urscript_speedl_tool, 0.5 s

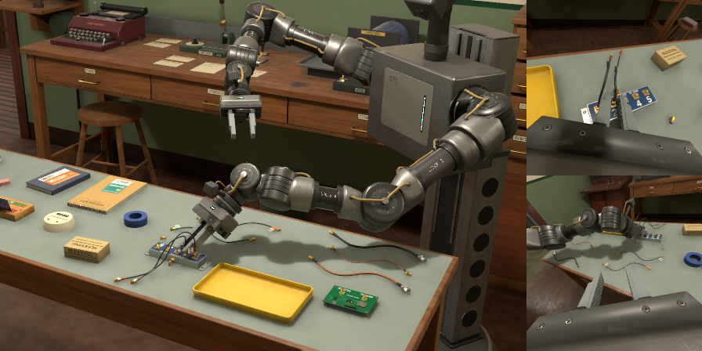R -41 656 1789, 10 47 -88, -99 0 -11, 40. L -162 811 1444, -67 61 -42, -54 0 84, 12. Camera 849, 1 40 92, 100 -2 0

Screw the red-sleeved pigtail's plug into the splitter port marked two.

speedl(in_tool([0.000, 0.000, 0.001, 0.00, 0.00, 0.00]), a=5) # right
rq_move(162) # right
speedl(in_tool([0.000, 0.001, 0.002, 0.50, 0.00, -0.39]), a=5) # left
rq_move(227) # left
